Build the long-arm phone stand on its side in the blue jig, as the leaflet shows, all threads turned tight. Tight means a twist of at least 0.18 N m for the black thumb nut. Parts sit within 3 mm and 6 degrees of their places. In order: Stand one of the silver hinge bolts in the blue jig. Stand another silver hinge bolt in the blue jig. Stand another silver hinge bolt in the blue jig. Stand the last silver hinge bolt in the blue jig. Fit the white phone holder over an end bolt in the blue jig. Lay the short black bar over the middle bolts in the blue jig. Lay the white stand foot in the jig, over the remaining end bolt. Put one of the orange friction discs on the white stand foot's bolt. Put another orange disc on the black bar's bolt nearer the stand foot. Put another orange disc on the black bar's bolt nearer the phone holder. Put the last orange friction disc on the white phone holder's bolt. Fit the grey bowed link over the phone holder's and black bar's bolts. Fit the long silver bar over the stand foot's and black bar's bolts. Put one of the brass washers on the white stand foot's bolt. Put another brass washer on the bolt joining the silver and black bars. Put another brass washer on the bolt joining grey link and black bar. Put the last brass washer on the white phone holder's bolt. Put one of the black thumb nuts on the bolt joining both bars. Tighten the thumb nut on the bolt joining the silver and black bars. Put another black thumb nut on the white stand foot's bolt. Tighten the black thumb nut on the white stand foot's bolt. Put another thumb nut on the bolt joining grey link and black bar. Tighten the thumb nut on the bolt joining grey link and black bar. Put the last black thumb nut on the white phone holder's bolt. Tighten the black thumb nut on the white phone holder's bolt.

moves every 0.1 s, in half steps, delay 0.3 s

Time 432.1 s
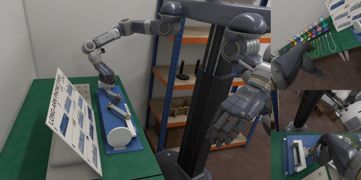C528 R467629505500600500590500457006t518532607i518560608m507545567r490542559l478540554e491556566 L568584356500600500587500550096t515512623i521394624m504394625r487393622l472396602e630596383

R501512501
R501512501
R501510499
R503506497
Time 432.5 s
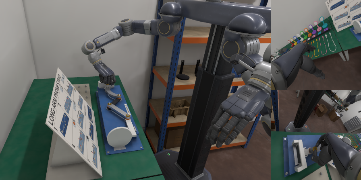C528 R467630505500600500590500457006t518532607i518560608m507545567r490542559l478540554e491557566 L568584356500600500587500550096t515512623i521394624m504394625r487393622l472396602e630596383

R503506497
R503506500
R501504501
hold
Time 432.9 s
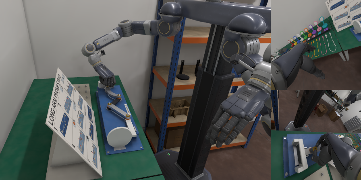C528 R467633505500600500590500457006t518532607i518560608m507545567r490542559l478540554e490558566 L568584356500600500587500550096t515512623i521394624m504394625r487393622l472396602e630596383

hold
hold
R503506500
R503510500t499501499i500497498
R501506501t500501500i500499500
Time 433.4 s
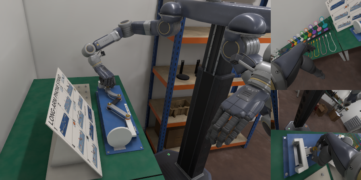C528 R467633505500600500590500457006t518532607i518560608m507545567r490542559l478540554e490559566 L568584356500600500587500550096t515512623i521394624m504394625r487393622l472396602e630596383

Rt500499500i500501500
Rt500497500i500502500
Rt500496500i500504500
Rt500495500i499507500m500499503r500500502l500500502
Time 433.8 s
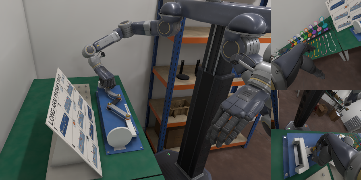C528 R467635505500600500590500457006t517532607i518561608m507545567r490542559l478540554e490559565 L568584356500600500587500550096t515512623i521394624m504394625r487393622l472396602e630596383

Rm500499505r500500503
Rm500500505r500501503
Rm500500504r500500502l500500502
Rm500500503r500500502
